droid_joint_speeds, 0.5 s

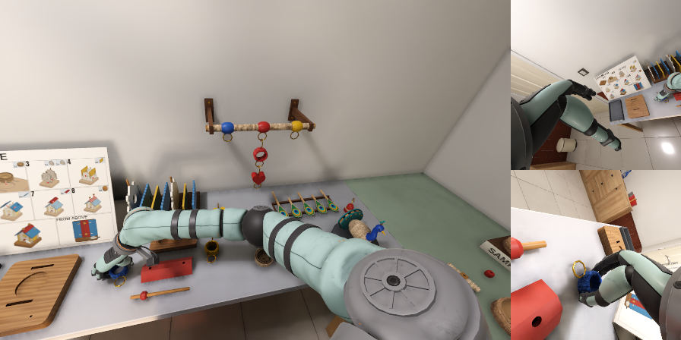R joints 61 24 -57 70 82 -56 -24, 565 7 17, 25 -4 -97, 16 99 0, 40, tips 13 12 105, 18 64 105, 4 65 105. L joints 146 72 -76 86 157 -135 100, 391 202 634, 0 0 -100, -100 0 0, 81, tips 13 10 103, 18 -89 104, 3 -89 105. Torso joints 258. Base. Head -41 31. Camera 119 -59 601, 58 -57 -58, -66 -75 7

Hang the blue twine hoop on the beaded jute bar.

[0.00, 0.01, 0.00, 0.00, 0.01, 0.00, -0.01, 0.76, -0.001, 0.008, -0.002, 0.000, -0.008, -0.002, 0.000, -0.007, -0.001, 0.00, 0.00, 0.00, 0.00, 0.00, 0.00, 0.00, 0.00, 0.000, 0.000, 0.000, 0.000, 0.000, 0.000, 0.000, 0.000, 0.000, 0.000, 0.000, 0.000, 0.000, 0.00, 0.00]
